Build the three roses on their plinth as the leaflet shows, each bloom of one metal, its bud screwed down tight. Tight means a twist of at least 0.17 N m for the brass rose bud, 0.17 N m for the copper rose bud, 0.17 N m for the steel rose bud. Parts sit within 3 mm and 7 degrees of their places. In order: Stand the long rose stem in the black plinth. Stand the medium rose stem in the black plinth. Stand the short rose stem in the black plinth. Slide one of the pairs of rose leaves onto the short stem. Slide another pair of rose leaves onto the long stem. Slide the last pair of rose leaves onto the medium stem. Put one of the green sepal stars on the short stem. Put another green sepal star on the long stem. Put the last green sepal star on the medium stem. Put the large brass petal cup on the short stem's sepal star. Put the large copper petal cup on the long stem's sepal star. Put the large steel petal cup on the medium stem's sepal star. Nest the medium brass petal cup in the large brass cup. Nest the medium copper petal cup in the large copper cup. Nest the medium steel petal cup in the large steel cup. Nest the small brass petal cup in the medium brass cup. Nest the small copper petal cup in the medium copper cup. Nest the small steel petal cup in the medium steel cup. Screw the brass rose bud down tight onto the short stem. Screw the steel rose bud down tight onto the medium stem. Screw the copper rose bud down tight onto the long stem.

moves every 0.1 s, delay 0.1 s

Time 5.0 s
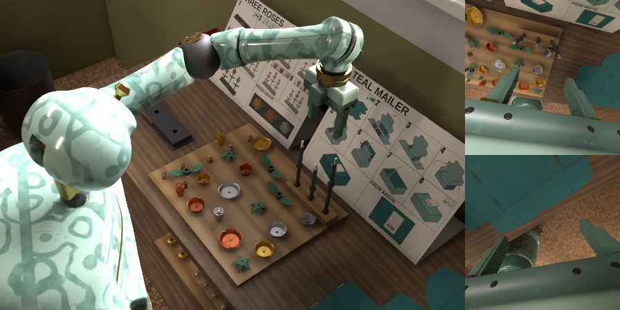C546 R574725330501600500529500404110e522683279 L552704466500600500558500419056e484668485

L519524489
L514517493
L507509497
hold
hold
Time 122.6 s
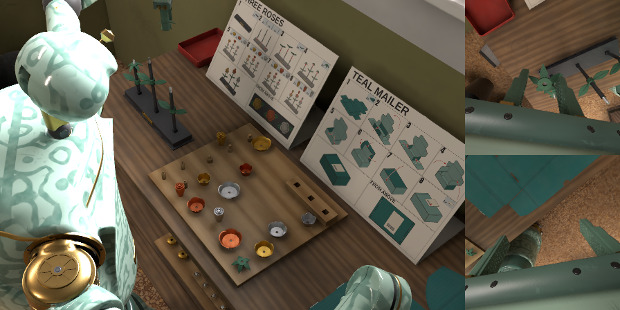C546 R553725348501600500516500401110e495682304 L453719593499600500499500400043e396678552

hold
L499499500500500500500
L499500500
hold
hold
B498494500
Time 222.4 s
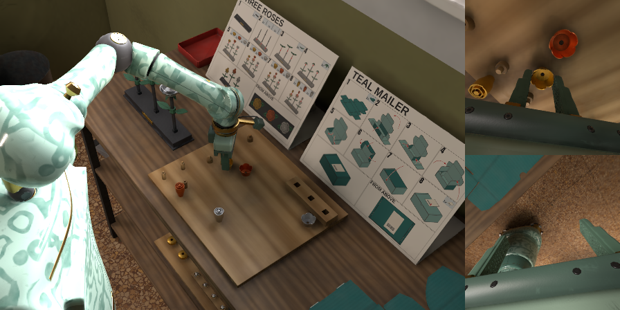C546 R546725315501600500516500401110e488682271 L496773504500600500485500401033e431690518

L500483500
L498476503500497500500
L495475510500492500500
L491475520500489500500
L487471531499487500500
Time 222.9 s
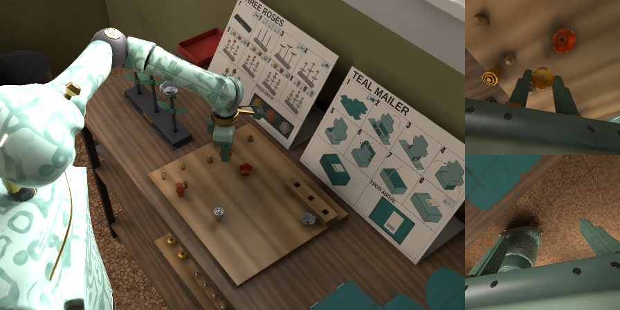C546 R546725315501600500516500401110e488682271 L495764506500600500491500400033e428687520

L484469539499486500500
L481469542500486500500
L480471543501486501500
L479474543500486501500
L478475544500486500500
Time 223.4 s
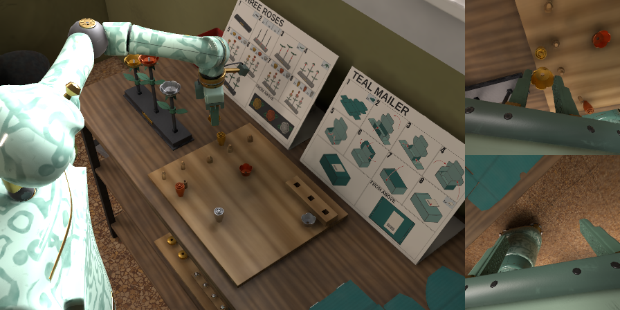C546 R546725315501600500516500401110e488682271 L487749526500600500516500401033e415683522

L475477544500487500500
L473479543501487500500
L472480543501486500500
L470482542500486501500
L468484542500486501500
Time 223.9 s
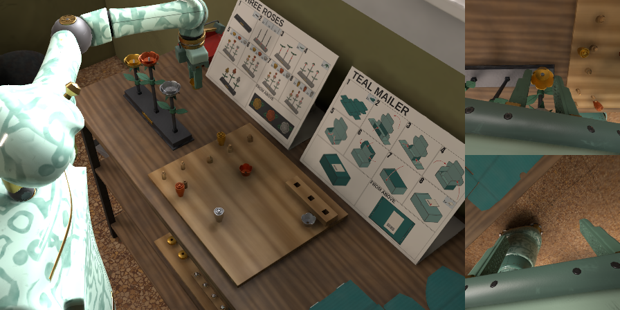C546 R546725315501600500516500401110e488682271 L473736549501600500541500409033e406681522

L465488540501486500500
L462490538501486500500
L459493536501486500500
L456496533500486500500
L454500528500486501500
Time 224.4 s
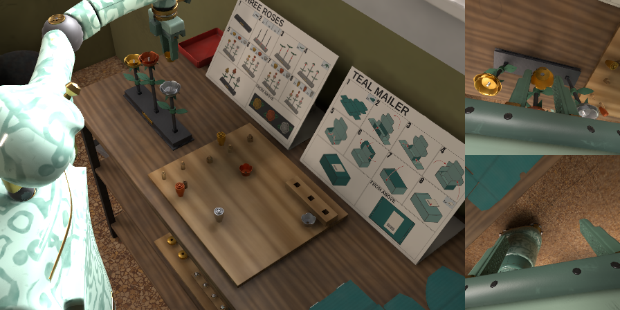C546 R546725315501600500516500401110e488682271 L454730571501600500563499423033e401680521

L451505523501486501500e483503498
Re501502501 L455508517501487500500e481505497
L464508509500487500500
L477506504500489500500
L489503501
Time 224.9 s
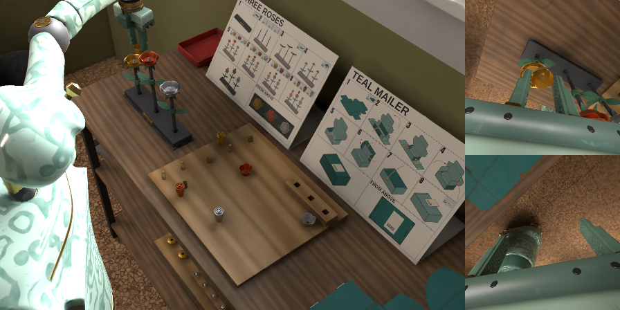C546 R546725315501600500516500401110e488682271 L431733582501600500581499441033e393681520

hold
hold
hold
L499502496
L498504493501500501500
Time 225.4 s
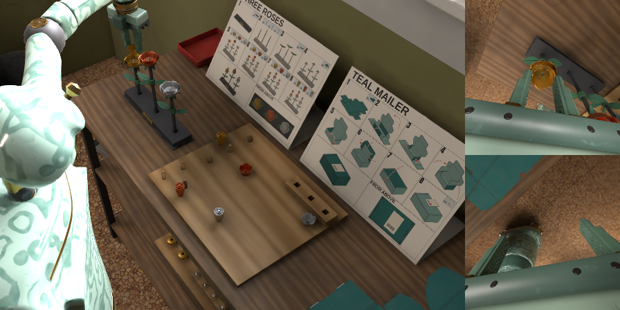C546 R546725315500600500516500401110e488683272 L428733582501600500583500445033e392681520

L497505493
L498505495500501500500
L499505497
L500505499
L500505500
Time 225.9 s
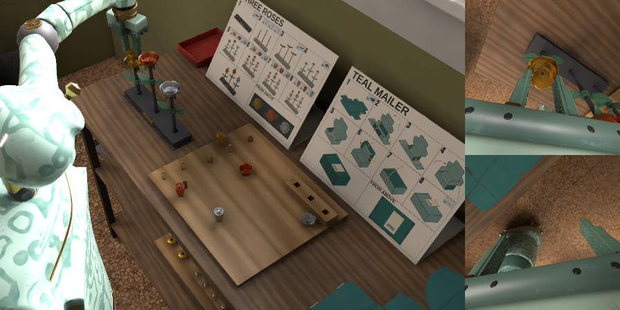C546 R546725315500600500516500401110e488683272 L427736579500600501583501444033e388681519

L500505500
L500506500
L500507500
L499505500
hold
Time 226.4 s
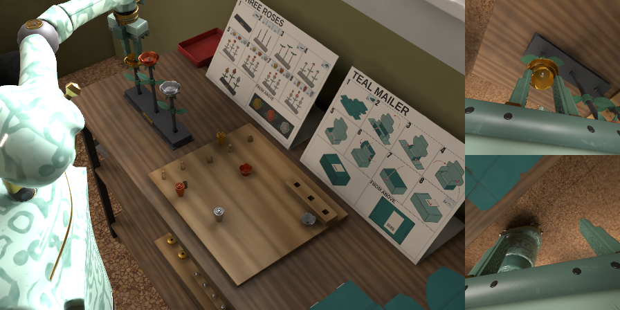C546 R546725315501600500516500401110e488683272 L428740579500600501583501444033e388681519

hold
hold
L500500500500500500519
hold
hold
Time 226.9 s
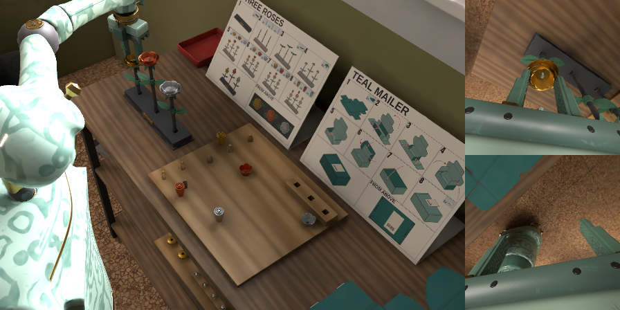C546 R546725315501600500516500401110e488683272 L428740579500600501583501444051e388681519

hold
L500495500
L501488500500502500500
L510482499500504500500
L523479499500506500500
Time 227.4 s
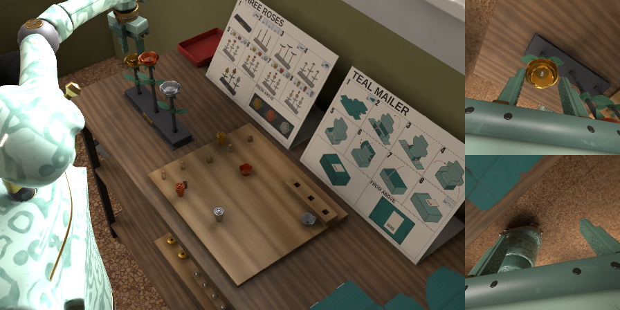C546 R546725315501600500516500401110e488683272 L428737579500600501582501443052e388681519

L536480496500508500500
L545483491500509500500
L547488485500509500500
L547493479500509500500
L545499474500508500500
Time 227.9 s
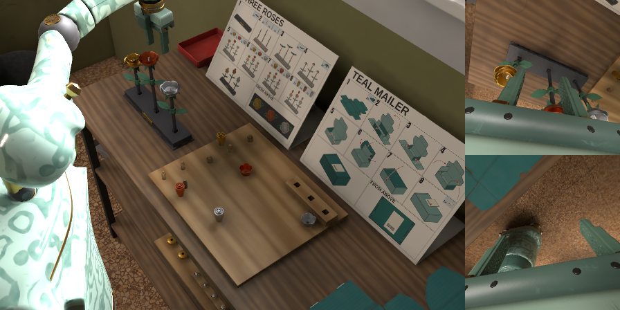C546 R546725315500600500516500401110e488683272 L450728574500600501572501431052e400680521

L543504470500508500500
L540508466500509500500
L537511464500509500500
L534513463499509499500
L532516462499509499500
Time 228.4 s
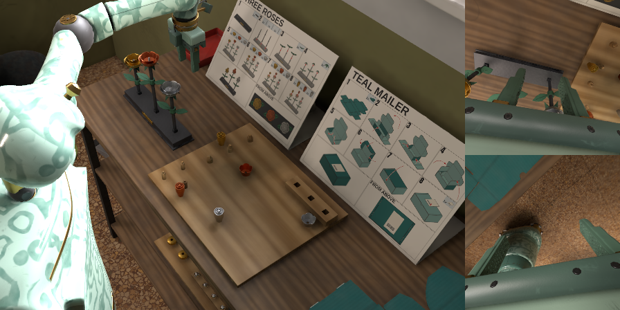C546 R546725315500600500516500401110e488683272 L472732557499600501560501420052e408680522

L530518461500508500500
L528519460500508500500
L526521459499509500500e515501499
L525522459499509499500e518500499
L525522459500509499500
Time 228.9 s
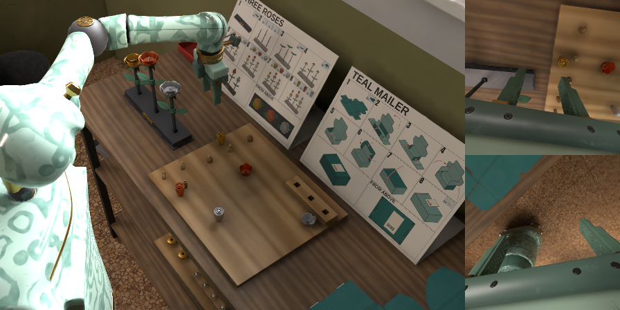C546 R546725315500600500516500401110e488682272 L487743535499600501546501411052e416682522

L524523459500509500500
L523523458500509500500
L522524458500508500500
L521524459499508499500
L522524459499509499500
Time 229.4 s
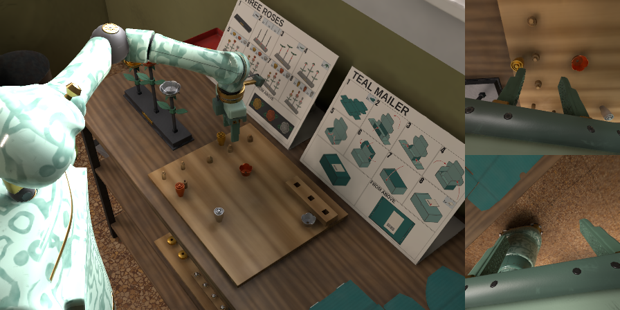C546 R546725315501600500516500401110e488683271 L500756513499600501532501405052e429685519

L520521464500509500500
L516516472500509500500
L511509482500507499500
L504503493
L500500499
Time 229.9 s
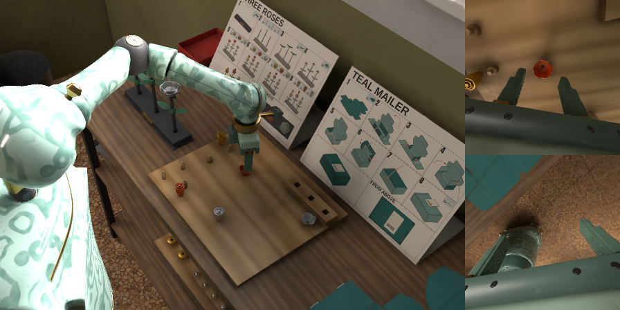C546 R546725315500600500516500401110e488683272 L509765498500600501517501402052e441690515

hold
hold
L500509501
L500519501499499500500
L500519501
